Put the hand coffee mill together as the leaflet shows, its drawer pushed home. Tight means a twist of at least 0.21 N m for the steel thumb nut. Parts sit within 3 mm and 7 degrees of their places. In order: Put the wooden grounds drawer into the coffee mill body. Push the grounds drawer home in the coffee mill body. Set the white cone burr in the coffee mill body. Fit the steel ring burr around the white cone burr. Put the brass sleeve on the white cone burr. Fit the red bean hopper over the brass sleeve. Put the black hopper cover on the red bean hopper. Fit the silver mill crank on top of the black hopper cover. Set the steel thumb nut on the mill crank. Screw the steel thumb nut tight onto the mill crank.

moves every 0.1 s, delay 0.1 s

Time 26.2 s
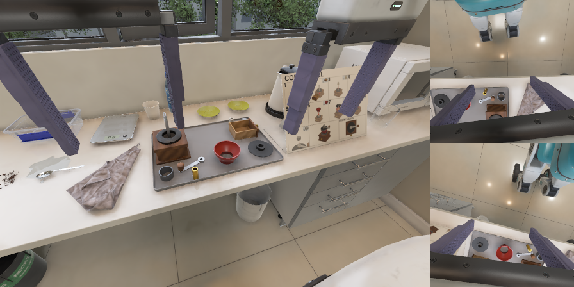C540 R546541317500600500408500460128e610491281 L469536300500600500409500460128e418482247

hold
B505500502
B516500506
B531500511
B544501515
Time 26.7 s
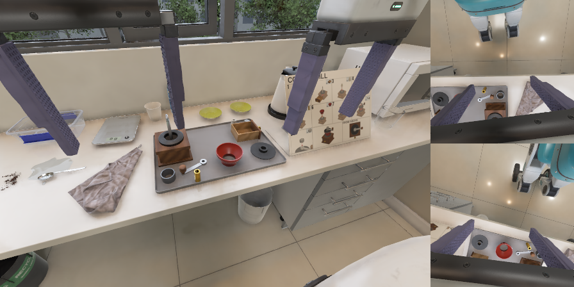C540 R546541317500600501408500460128e611492279 L469536300500600500408500460128e418482247

B553501519
B556501520
B554501519
B546501516
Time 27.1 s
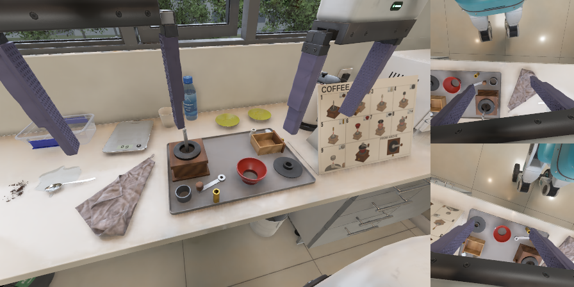C540 R546541317500600500408500460128e612491277 L469536300500600500409500460128e419482245

B534500512
B519500507
hold
hold
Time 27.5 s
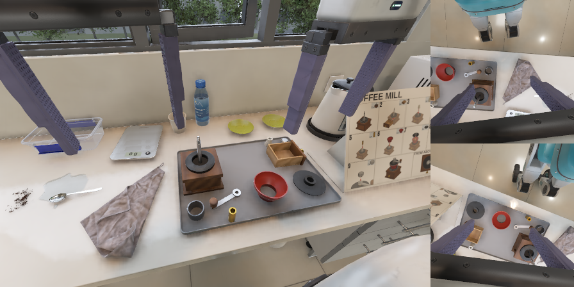C540 R547541317500600500408500460128e610491280 L469536300500600499409500460128e418482247

hold
hold
hold
hold
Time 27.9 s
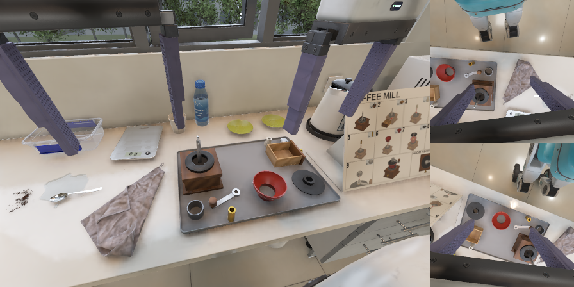C540 R546541317500600500408500460128e610491280 L469536300500600500408500460128e418482247

hold
hold
R501500501500501500500
R503500501500502501500
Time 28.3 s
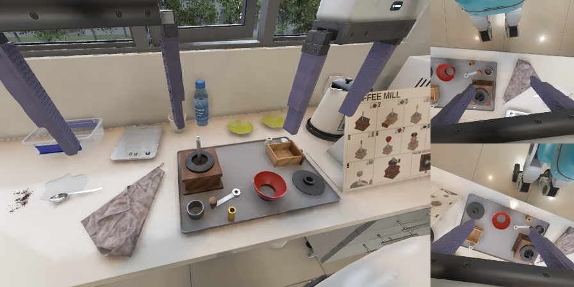C540 R547541317500600500408500460128e610491281 L469536300500600500408500460128e418482247

R505499502500504501500
R507499504500506502500e505502494
R509499505500508503500e507504492
R511499505501510503500e509507492
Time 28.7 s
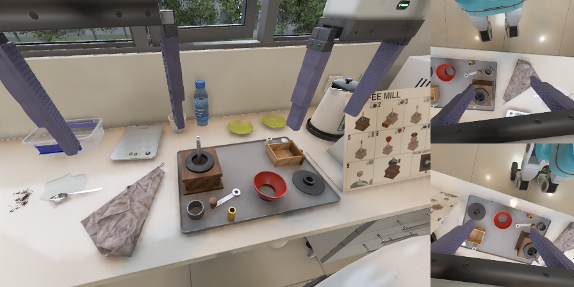C540 R549541318497600500406498467128e612492279 L469536300500600500409500460128e418482247

R513500506501511503500e510508492
R515500506500512504500e511510492
R516501507499513505500e512511491
R517502507499515506500e513514491
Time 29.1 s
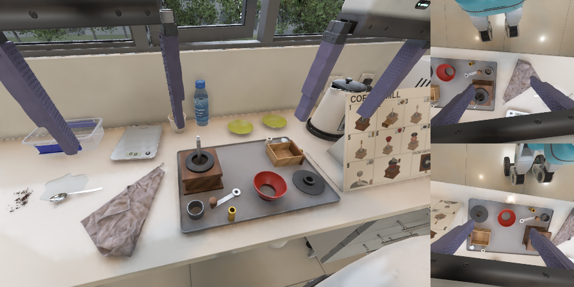C540 R555540320491600502402492483128e616496276 L469536300500600500408500460128e418482247

R517503507498516506500e513515491
R517505507498516506500e512517492
R517507507497516507500e512519493
R516509507496516507500e512521494
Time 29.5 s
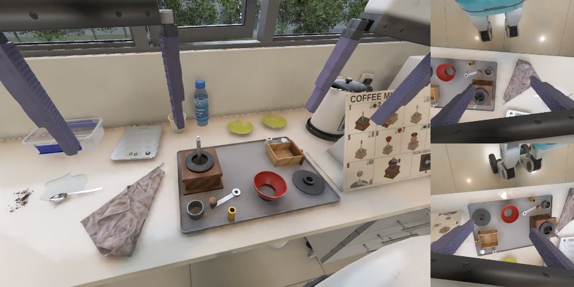C540 R562542324481598502402481508128e622503272 L469536300500600500409500460128e418482247

R515511507495516508500e511522496
R512512508495516508500e510524498
R509514508494515507500e508524501
R506516508493514507500e506525504
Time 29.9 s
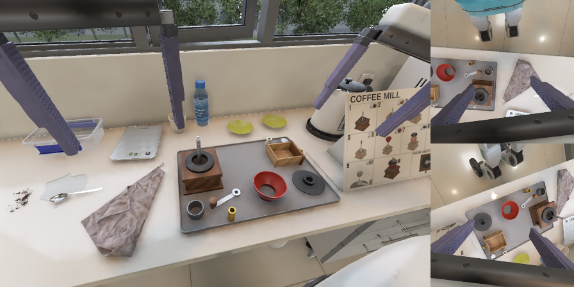C540 R568547327469595501410470533128e627514270 L469536300500600500408500460128e418482247

R503517508492514507500e504525507
R500518508492513506500e502525510
R496518509491511505500e501524511
R492517510491510505500e498522516
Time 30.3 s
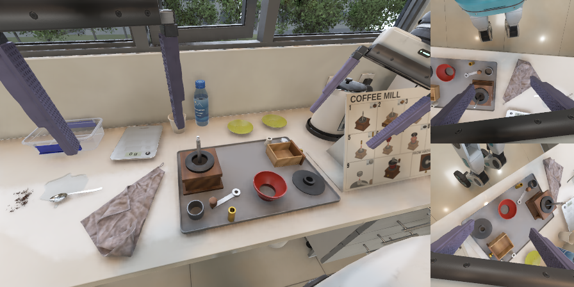C540 R569555331459591497422467554128e629525273 L469536300500600500408500460128e418482247

R489517509491510503500e496520519
R486515509491509502500e495516519
R484514510491507501500e493512520
R484513510492507499500
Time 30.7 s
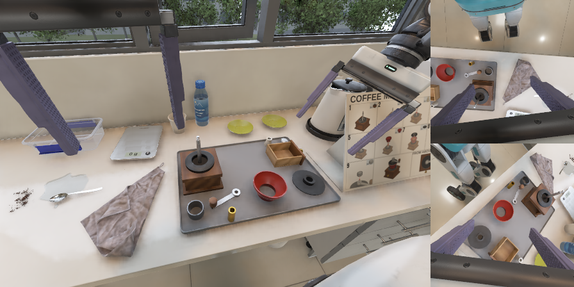C540 R564562335453588490433472568128e627534280 L469536300500600500409500460128e418482247

R483511510493507497500
R483508510494506496500e488502522 Le500500500
R484506510494506495500e487497520
R484504511495507493500e487491520 Le500500500
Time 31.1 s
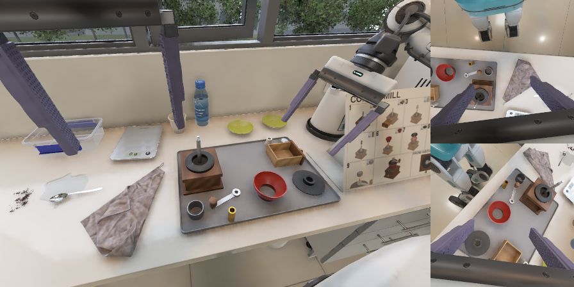C540 R557566339456588485439482577128e623537289 L469536300500600500409500460128e418482247

R487503511496507491500e486489518
R491500510498507491500e488487514
R493499510499508491500e489486512
R496498510500508491500e489485511
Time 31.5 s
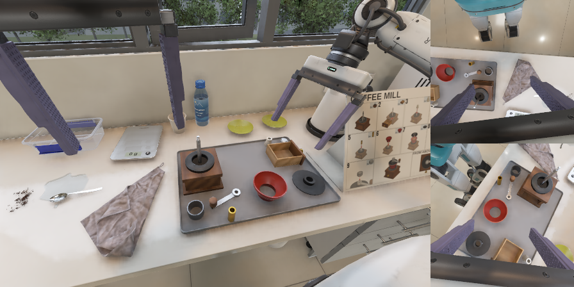C540 R552567344466593484446494584128e617532297 L469536300500600500409500460128e418482247

R498497510500508490500e490482508
R501495510501508490500e490482507
R503493510502509491500e491484506
R505492510502509491500e493482502
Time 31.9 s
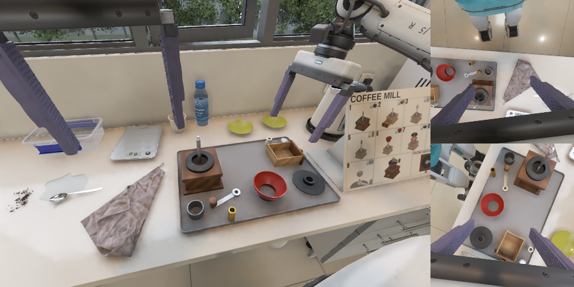C540 R551565348477596487455501589128e612525302 L469536300500600500409500460128e418482247

R507492509503509491500e493481501
R508491509503508492500e495484499
R509491508503508493500e495484499
R509491507503508493500e496486498
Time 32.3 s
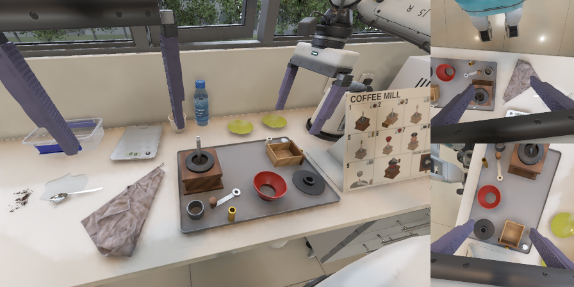C540 R554561352489599494469503595128e609517302 L469536300500600500409500460128e418482247

R509492506503507494500e496487498
R508493505502506495500e497489497
R507493504502505496500e498491497
R505495503502504497500e498493498
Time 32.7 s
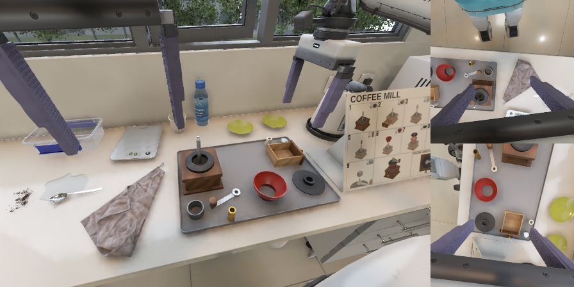C540 R558558355497600498480501598128e608511301 L469536300500600500409500460128e418482247

R504496502501503498500e499495498
R503498501
R501499501
hold
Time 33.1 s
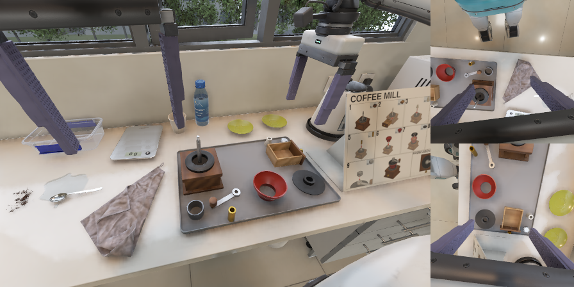C540 R560556355500600499483500599128e607509301 L469536300500600500409500460128e418482247

hold
R502506502501500500500 L490498496
R505514506 L478495491
R507525509 L464495486
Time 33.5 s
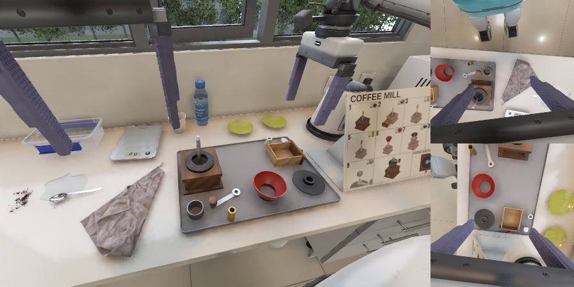C540 R560558356500600500483500599128e607510301 L466535299500600500409500460128e416482246

R509534512500500499478 L454497482e465503474
R511540514 L450499480e464506470
R512542514 L449500479e465509470
R512543514e504520503 L450501480e468512471
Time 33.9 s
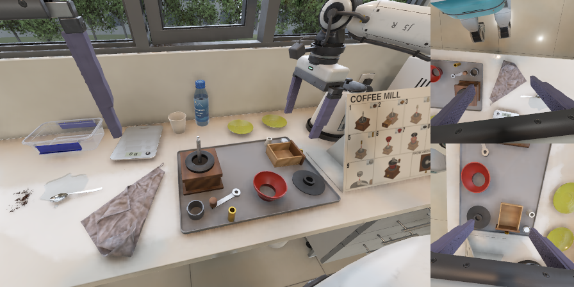C540 R565573362501600500483500599120e609515302 L447534291500600500408500460128e402484236

R511543514e503522504 L453502481e472513472
R511542514e502520504 L463504485
R509538513e500515504 L475504490
R507531509e500509502 L487503495
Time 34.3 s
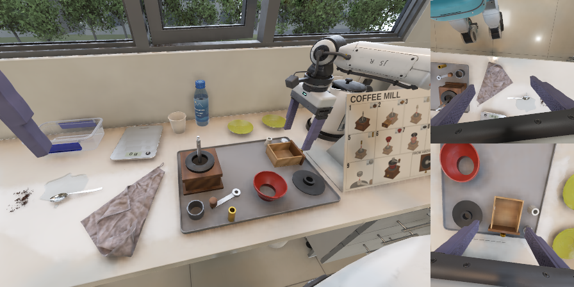C540 R570592368501600500483500599106e610523304 L429536284501600500408501460128e390489224

R505521505501500500500e500504501
R502510503
hold
R500500500
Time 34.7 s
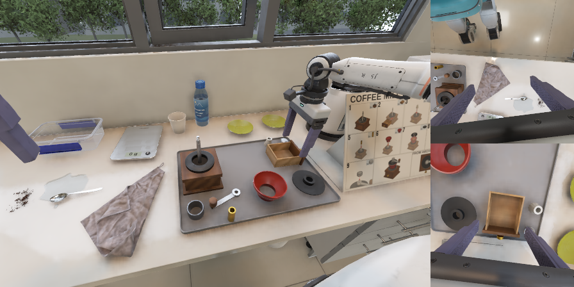C540 R571600370501600500483500599106e609526305 L426536283500600500408500460128e388491222

hold
hold
hold
R500510500
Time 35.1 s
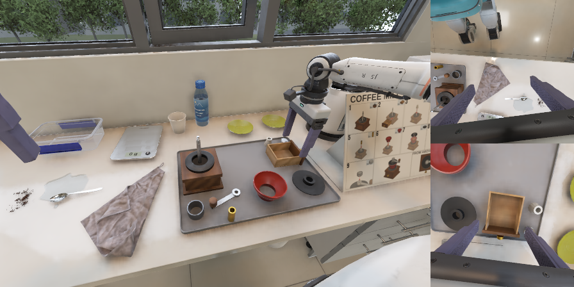C540 R571600370501600501483500599106e609526305 L426536283500600500408500460128e388490223

R500520500
R500522500
R500518500e501508500
R500510500e502508499
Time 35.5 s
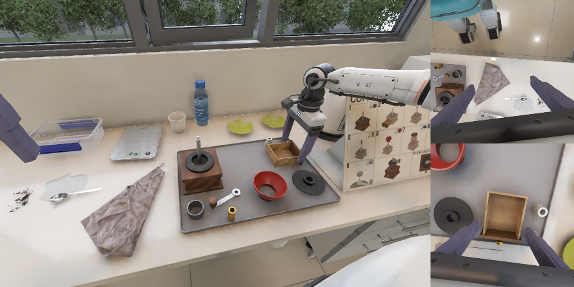C540 R571607370501600500483500599106e609527306 L427536283500600500408500460128e388490223

R500503500
hold
R500500500500500500460
R500500500500500500460
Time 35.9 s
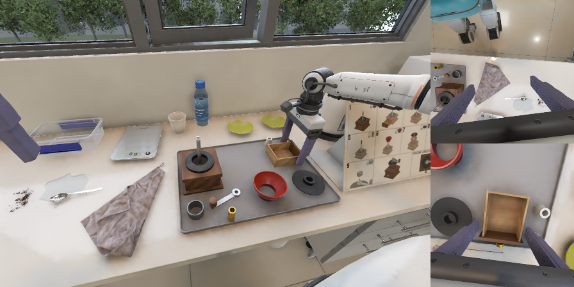C540 R571609369501600500483500599106e609529306 L427536283500600500408500460128e388490223

R500500500500500500460
hold
hold
R500500500500500500460
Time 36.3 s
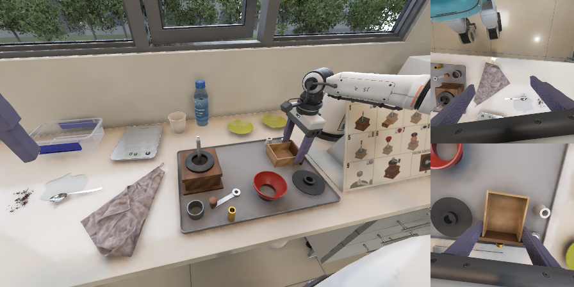C540 R571609369501600500483500599083e609529306 L427536283500600500408500460128e388490223

R500500500500500500490
R500500500500500500490
R500500500500500500490
hold
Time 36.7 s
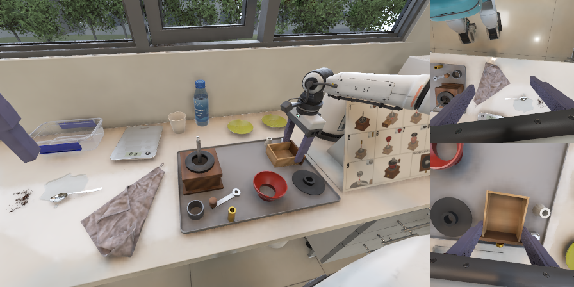C540 R571609369501600500483500599083e609529306 L427536283500600500408500460128e388490223

hold
hold
hold
hold
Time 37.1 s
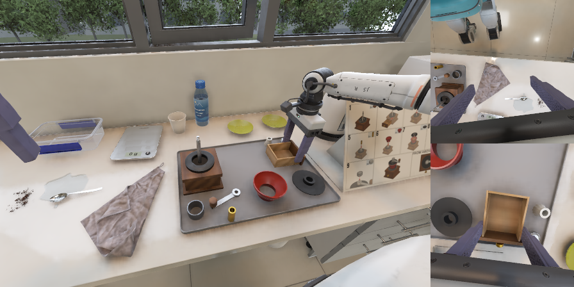C540 R571609369501600500483500599083e609529306 L427536283500600500408500460128e388490223

R498490500
R495479498
R483472494500499500500
R470472490500497500500
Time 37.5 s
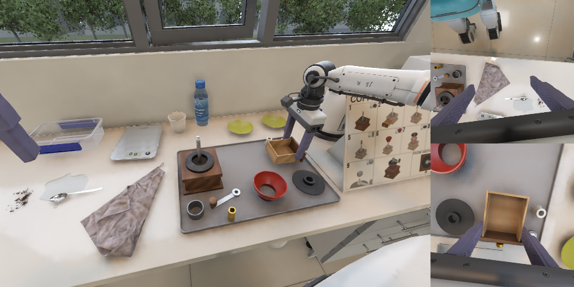C540 R570603369501600501483500599083e609528305 L427536283500600500408500460128e388490223

R460477487500496500500
R455484486500497500500
R453492485499497500500e480487513
R452497484499496501500
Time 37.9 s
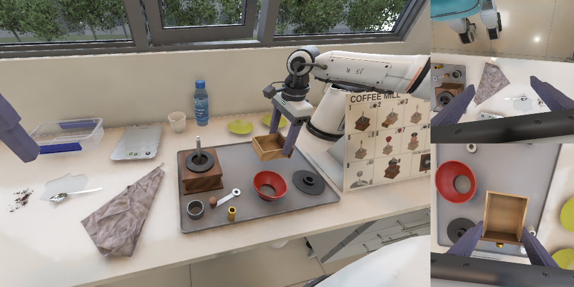C540 R552594363501600501478499598083e605524309 L427536283500600500408500460128e388490223

R452501484500496501500
R453507485500497501500
R457515487500497501500
R465522488500497501500
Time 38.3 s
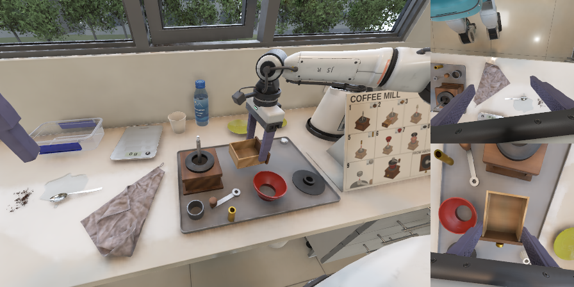C540 R531596357501600501473500596083e595521315 L427536283500600500408500460128e388490223

R479524493e485502508
R492520498e493503504
R498511500
R500504500500500500500
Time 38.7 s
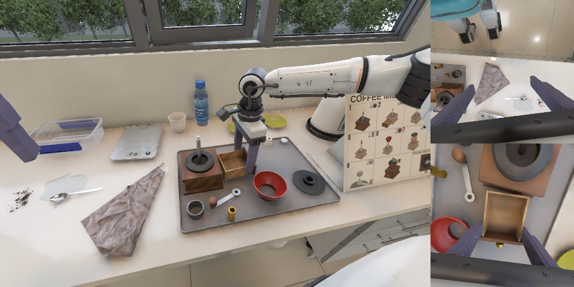C540 R523605354500600501471499596083e588522319 L427536283500600500408500460128e388490223

hold
hold
R497499499
R494499499500499500500
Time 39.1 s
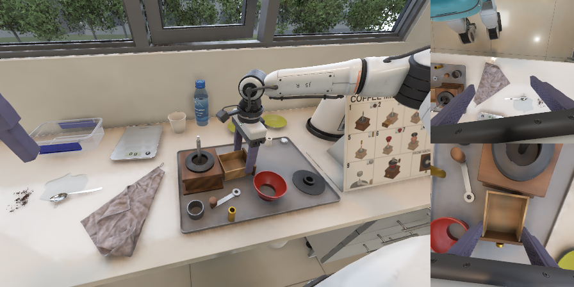C540 R523606354500600501471499596083e588522319 L427536283500600500408500460128e388490223

R493499499
R495500499
R496500501
R496499503
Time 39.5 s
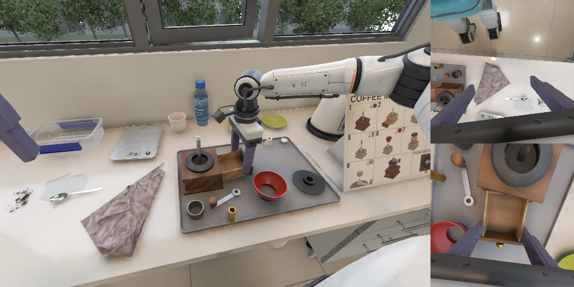C540 R520606354500600501470500595083e586522320 L427536283500600500408500460128e388490223

R496499502500501500500
R496500499500503500500
R495500496501506501500
R494499494500507501500
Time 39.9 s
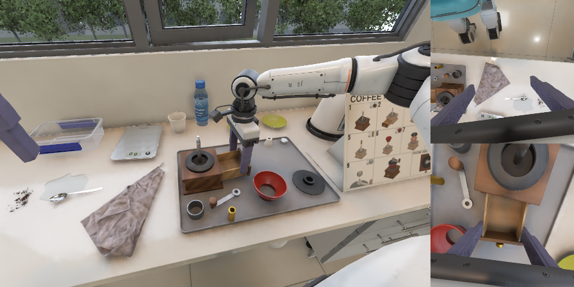C540 R519606354500600500473500596083e584522321 L427536283500600500408500460128e388490223

R496499496500504500500
hold
hold
hold
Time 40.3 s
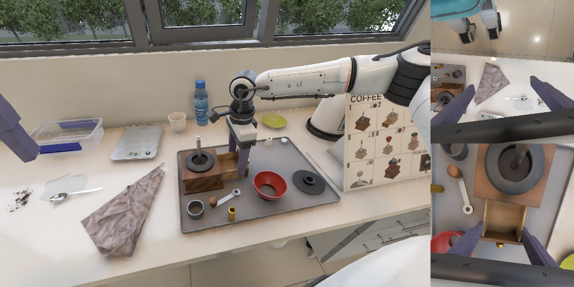C540 R517605352500600501478499598083e584522321 L427536283500600500408500460128e388490223

R493500497500501500500
R486500495500502500500
R482501495
R481501496
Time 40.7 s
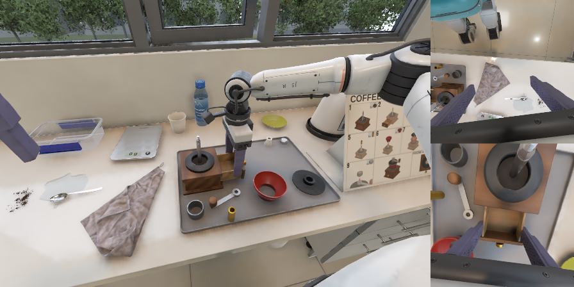C540 R514606351501600501480499598083e581521322 L427536283500600500408500460128e388490223

R482501496
R485501496500501500526
R492500498
hold
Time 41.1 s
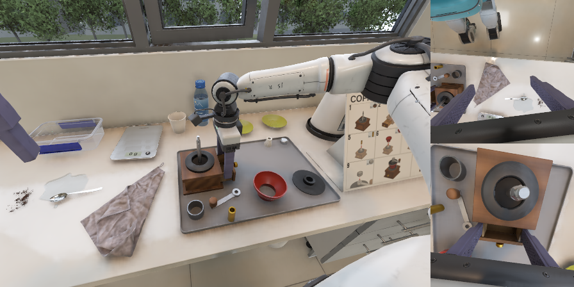C540 R507606349501600501480500598083e575521323 L427536283500600500408500460128e388490223

hold
hold
hold
hold
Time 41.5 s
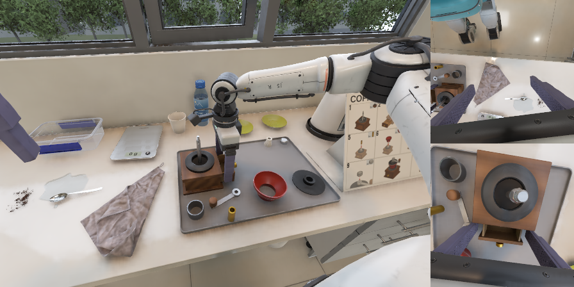C540 R506606350501600501481500598109e575521324 L427536283500600500408500460128e388490223

hold
R511501502
R522502505
R526502506
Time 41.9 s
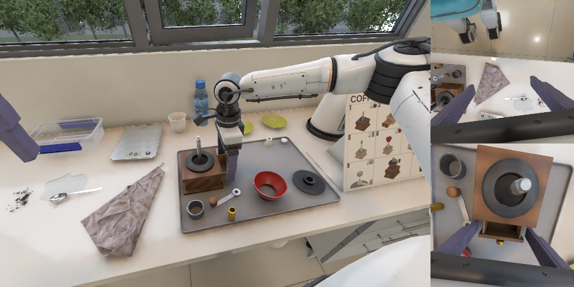C540 R510606350501600501481499598109e576522323 L427536283500600500408500460128e388490223

R523502504e518499494
R513501502
hold
R500500500
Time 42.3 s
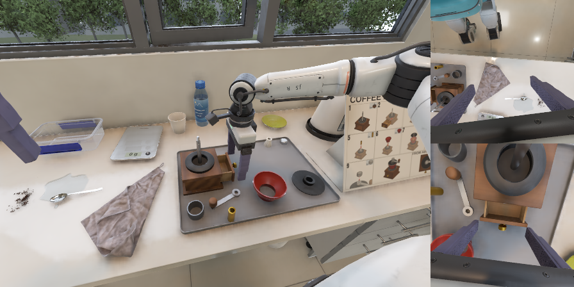C540 R517607352500600501480499598109e583522321 L427536283500600500408500460128e388491223

R500500500500500500460
hold
hold
hold
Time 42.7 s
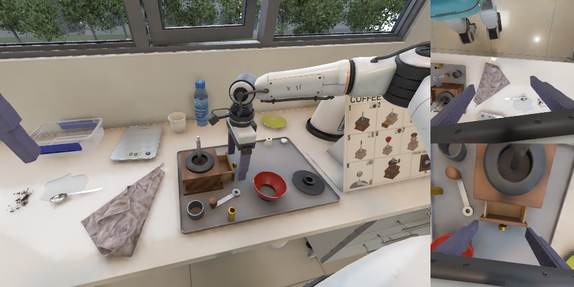C540 R517607352500600501481499598109e584522321 L427536283500600500408500460128e388491223

hold
hold
hold
hold
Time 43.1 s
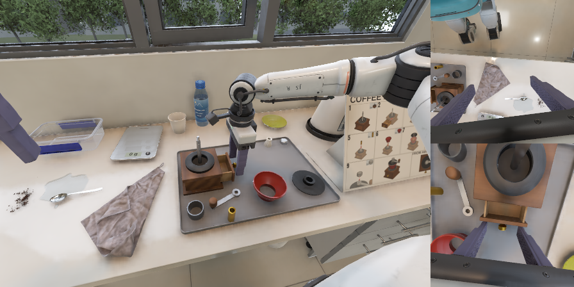C540 R517607352500600501481499598069e584522321 L427536283500600500408500460128e388491223

R499500500
R491500498
R482500496
R477500495
